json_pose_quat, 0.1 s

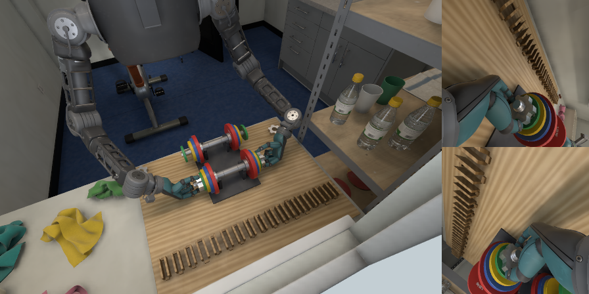R 463 -9 85, -7 100 0, 11 1 -99, 32, tips 14 14 124, 16 77 125, 7 45 63, -10 43 56. L 436 262 79, 6 -100 -1, -62 -4 79, 26, tips 10 -20 124, 14 -76 125, 6 -45 63, -10 -43 56. Base. Camera 888 -11 788, -62 16 -77, 32 94 -7
{"right": {"position": [0.463, -0.009, 0.085], "rotation": [0.708, -0.703, -0.064, -0.014], "gripper": 0.032, "thumb": [0.014, 0.014, 0.124], "index": [0.016, 0.077, 0.125], "middle": [0.007, 0.045, 0.063], "ring": [-0.010, 0.043, 0.056]}, "left": {"position": [0.436, 0.262, 0.079], "rotation": [0.659, 0.677, -0.211, 0.251], "gripper": 0.026, "thumb": [0.010, -0.020, 0.124], "index": [0.014, -0.076, 0.125], "middle": [0.006, -0.045, 0.063], "ring": [-0.010, -0.043, 0.056]}, "base": [0.000, 0.000, 0.000]}

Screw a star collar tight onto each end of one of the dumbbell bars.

{"right": {"position": [0.465, -0.009, 0.086], "rotation": [0.708, -0.703, -0.058, -0.009], "gripper": 0.016, "thumb": [0.029, 0.045, 0.116], "index": [0.018, 0.048, 0.117], "middle": [0.007, 0.045, 0.064], "ring": [-0.010, 0.042, 0.056]}, "left": {"position": [0.439, 0.262, 0.082], "rotation": [0.658, 0.675, -0.214, 0.256], "gripper": 0.011, "thumb": [0.014, -0.044, 0.117], "index": [0.018, -0.047, 0.117]}}
